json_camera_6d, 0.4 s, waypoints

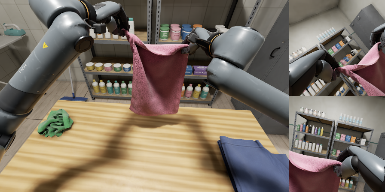R 146 -166 501, -36 21 91, 27 -91 31, 0, tips 18 45 120, 25 62 125, 6 61 125, -13 53 121. L -73 -219 471, 29 26 92, -38 91 -13, 0, tips 15 -45 121, 24 -58 125, 6 -55 124, -13 -51 121. Base. Head 0 42. Camera 1507, 0 -74 -67
{"right": {"position": [0.146, -0.166, 0.501], "rotation": [-0.893, -0.358, -0.273, 0.269, -0.910, 0.315], "gripper": 0.000, "thumb": [0.018, 0.045, 0.120], "index": [0.025, 0.062, 0.125], "middle": [0.006, 0.061, 0.125], "ring": [-0.013, 0.053, 0.121]}, "left": {"position": [-0.073, -0.219, 0.471], "rotation": [0.875, 0.315, -0.367, -0.383, 0.914, -0.130], "gripper": 0.000, "thumb": [0.015, -0.045, 0.121], "index": [0.024, -0.058, 0.125], "middle": [0.006, -0.055, 0.124], "ring": [-0.013, -0.051, 0.121]}, "base": [0.000, 0.000, 0.000], "head": [0.002, 0.735]}

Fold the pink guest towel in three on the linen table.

{"right": {"position": [0.160, -0.187, 0.490], "rotation": [-0.978, -0.141, -0.156, 0.098, -0.962, 0.254], "gripper": 0.000, "thumb": [0.021, 0.065, 0.111], "index": [0.023, 0.043, 0.118], "middle": [0.006, 0.050, 0.120], "ring": [-0.013, 0.054, 0.121]}, "left": {"position": [-0.068, -0.215, 0.487], "rotation": [0.943, 0.215, -0.256, -0.264, 0.948, -0.177], "gripper": 0.000, "thumb": [0.020, -0.065, 0.111], "index": [0.023, -0.040, 0.117], "middle": [0.006, -0.049, 0.121], "ring": [-0.013, -0.052, 0.121]}, "base": [0.000, 0.000, 0.000], "head": [0.004, 0.737]}
